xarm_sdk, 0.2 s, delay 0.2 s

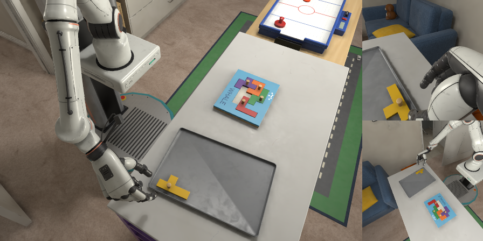R 539 -389 84, 38 42 -82, 74 -67 0, 31, tips 21 31 177, 22 104 178, 9 61 106, -14 57 94, -30 56 85. Base. Camera 784 -583 856, -31 49 -82, 85 53 0
arm.set_servo_cartesian([539.5, -388.8, 84.4, -180.0, -34.5, 47.9])
arm.set_gripper_position(192)
arm.move_thumb(21.3, 30.6, 176.8)
arm.move_index(21.7, 103.9, 177.9)
arm.move_middle(8.6, 61.5, 105.6)
arm.move_ring(-13.8, 57.1, 93.9)
arm.move_little(-30.4, 55.6, 84.6)
base.move(0.0, 0.0, 0.0)

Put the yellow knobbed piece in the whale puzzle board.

arm.set_servo_cartesian([572.7, -356.6, 47.2, -180.3, -34.3, 48.2])
arm.set_gripper_position(133)
arm.move_thumb(21.4, 37.1, 176.8)
arm.move_index(21.3, 98.7, 178.0)
arm.move_middle(8.5, 62.0, 105.5)
arm.move_ring(-13.8, 57.1, 94.1)
arm.move_little(-30.1, 55.3, 84.3)
base.move(0.0, -0.1, 0.0)
